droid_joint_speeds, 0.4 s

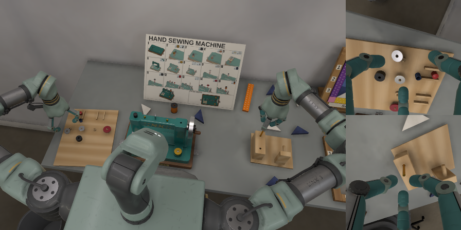R joints 94 61 -93 99 -124 109 -32, 486 -374 158, 0 0 -100, -82 -57 0, 22, tips 0 -19 146, 17 10 146, -16 9 146. L joints 91 71 -105 103 -120 90 50, 433 436 70, 0 0 -100, 71 70 0, 71, tips 0 51 146, 34 -20 142, -34 -20 142. Torso joints 409. Base. Camera -129 -91 1047, 56 7 -83, 14 -99 1

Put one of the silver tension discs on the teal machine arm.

[0.00, 0.00, 0.00, 0.00, 0.00, 0.00, 0.00, 0.85, 0.000, 0.000, 0.000, 0.000, 0.000, 0.000, 0.000, 0.000, 0.000, -0.02, 0.02, -0.01, 0.04, -0.01, -0.03, -0.07, 0.66, 0.000, -0.036, -0.030, -0.016, 0.008, -0.012, 0.014, 0.008, -0.012, 0.000, 0.000, 0.000, 0.000]
